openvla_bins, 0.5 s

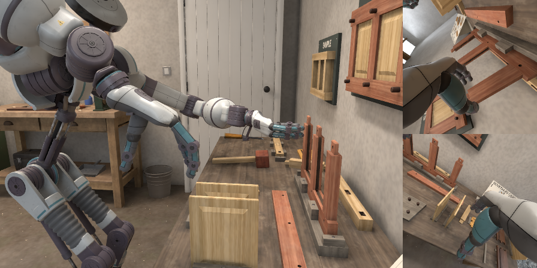R -89 64 612, 2 97 22, 98 2 -18, 119, tips 21 -14 152, 30 130 154, 6 130 155. L 355 -20 1110, 99 2 -14, 14 -26 96, 66, tips 21 -14 153, 34 -101 154, 9 -101 155. Base. Camera 466, -2 -98 -22

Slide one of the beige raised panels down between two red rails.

128 128 128 128 128 128 255 128 128 128 128 128 128 128 128 128 75 138 76 134 116 180 81 128 118 128 128 137 128 128 137 128 128 128 128
